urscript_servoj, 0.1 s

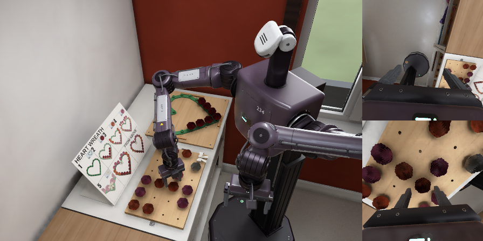R joints 78 40 -102 103 -73 -13 64, 423 -158 61, 0 0 -100, -100 5 0, 60. L joints 165 50 -141 126 -79 42 -165, 371 257 385, 0 0 -100, 72 -70 0, 110. Torso joints 803. Base. Camera 768 614 1213, -34 -65 -67, -87 50 -4
servoj([1.3627, 0.7051, -1.7808, 1.7962, -1.2694, -0.2326, 1.1249]) # right
rq_move(117) # right
servoj([2.8878, 0.8694, -2.4574, 2.1948, -1.3720, 0.7287, -2.8773]) # left
rq_move(0) # left
set_torso([0.803])
set_base([0.000, 0.000, 0.0000])

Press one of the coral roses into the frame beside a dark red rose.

servoj([1.3502, 0.6990, -1.7859, 1.7822, -1.2561, -0.2410, 1.1159]) # right
rq_move(115) # right
set_base([0.000, 0.000, -0.0001])
